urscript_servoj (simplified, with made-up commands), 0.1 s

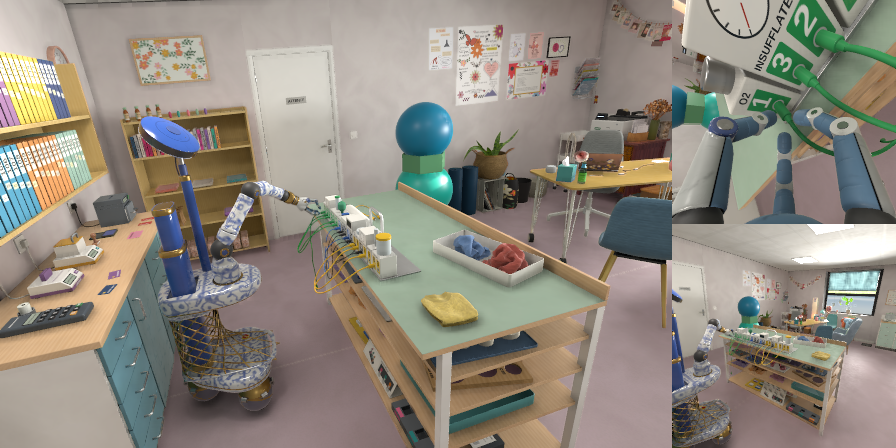R joints -19 33 32 89 93 -45 96, 643 345 923, 83 5 -55, -55 -4 -83, 24, tips 0 -18 145, 18 11 146, -18 11 146. Torso joints 354. Base. Camera 282 -1806 1660, 20 91 -36, 97 -24 -8
servoj([-0.3342, 0.5830, 0.5629, 1.5544, 1.6151, -0.7921, 1.6749])
rq_move(212)
set_thumb([0.000, -0.018, 0.145])
set_index([0.018, 0.011, 0.146])
set_middle([-0.018, 0.011, 0.146])
set_torso([0.354])
set_base([0.000, 0.000, 0.0000])

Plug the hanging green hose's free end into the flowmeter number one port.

servoj([-0.3502, 0.5143, 0.5962, 1.6135, 1.6616, -0.8205, 1.6271])
rq_move(176)
set_thumb([0.000, -0.030, 0.146])
set_index([0.026, 0.015, 0.147])
set_middle([-0.026, 0.015, 0.147])
set_base([0.000, 0.000, 0.0001])
